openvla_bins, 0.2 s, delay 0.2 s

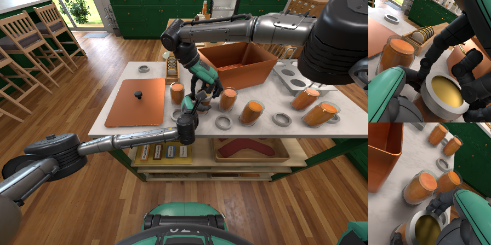R 79 -118 489, 0 62 79, 99 10 -8, 66, tips 13 6 124, 23 87 126, 5 87 125, -10 42 56, -22 42 51. L 78 -88 528, 69 -19 70, 64 60 -47, 56, tips 14 -9 124, 23 -79 125, 6 -81 125, -10 -42 56, -22 -42 51. Base. Head 0 43. Camera 416, 0 -61 -79

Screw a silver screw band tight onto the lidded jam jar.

128 128 129 129 112 107 208 129 123 128 128 132 128 129 132 128 128 128 131 128 126 130 128 128 128 128 128 128 108 128 128 128 128 128 128 128 128 128 128 128 128 128 128 128 128 128 128 128 128
